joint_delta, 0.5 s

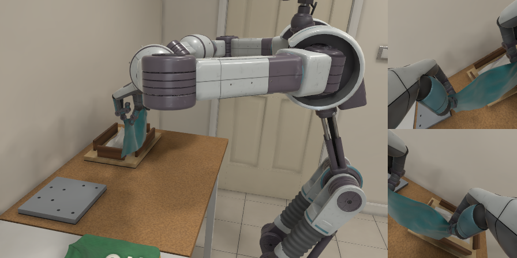R joints 98 48 -83 122 48 -81 78, 663 -96 238, -1 5 -100, 100 -2 -1, 0, tips 21 51 154, 24 70 156, 9 56 78. L joints 112 48 -99 122 51 -72 82, 666 97 238, -1 -5 -100, -100 1 1, 0, tips 22 -48 151, 25 -68 153, 9 -56 79. Torso joints 502. Base. Camera 209 1259 697, 17 -92 -36, -98 -20 6

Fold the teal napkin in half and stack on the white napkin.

R507552511399537599377500t501510496i502485495m500500500 L497370513361508504497500t500498499i500502499m500500500 B500500500
